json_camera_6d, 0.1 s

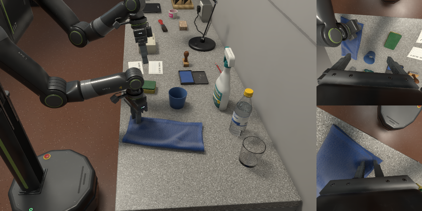R -94 55 1117, -2 74 67, -58 -55 60, 25. L -54 -203 1081, 17 88 45, -5 -45 89, 110. Camera 1716, 2 -75 -67
{"right": {"position": [-0.094, 0.055, 1.117], "rotation": [-0.813, 0.376, -0.445, -0.582, -0.551, 0.598], "gripper": 0.025}, "left": {"position": [-0.054, -0.203, 1.081], "rotation": [-0.985, 0.171, 0.028, -0.052, -0.449, 0.892], "gripper": 0.110}}

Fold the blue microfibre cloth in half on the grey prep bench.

{"right": {"position": [-0.092, 0.058, 1.115], "rotation": [-0.813, 0.375, -0.446, -0.582, -0.551, 0.598], "gripper": 0.022}, "left": {"position": [-0.054, -0.203, 1.080], "rotation": [-0.985, 0.171, 0.028, -0.052, -0.449, 0.892], "gripper": 0.110}}
